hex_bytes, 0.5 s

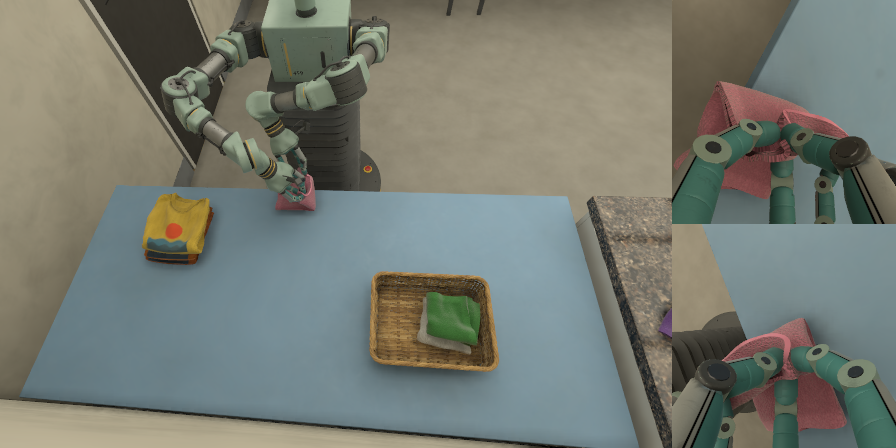R -178 931 652, 45 89 10, -77 44 -47, 4, tips 0 -6 147, 9 8 147, -9 7 143. L -177 930 736, 40 84 -37, 76 -53 -37, 4, tips 0 6 147, 9 -7 147, -10 -8 147. Base. Camera 1835, -6 87 49, 100 7 0

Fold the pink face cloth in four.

77C8517CE800800800BA68008008008008008008008008008477EE874800800800AE1800800800800800800800800800800800800
